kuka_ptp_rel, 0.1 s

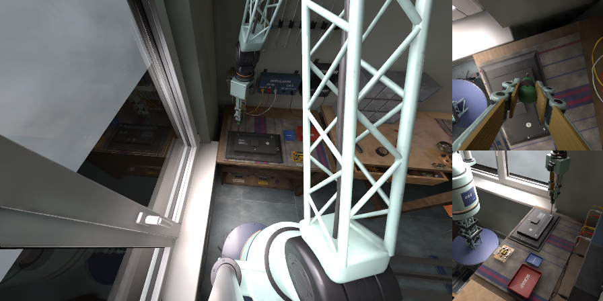R joints -16 39 112 0 29 -49, 715 197 245, 0 0 -100, 91 -42 0, 30. Torso joints 211. Camera 50 217 882, 54 5 -84, 9 -100 0

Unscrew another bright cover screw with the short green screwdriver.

PTP_REL {A1 -0.03, A2 0.10, A3 -0.09, A4 -0.13, A5 0.04, A6 9.11}
GRIP(0.4)
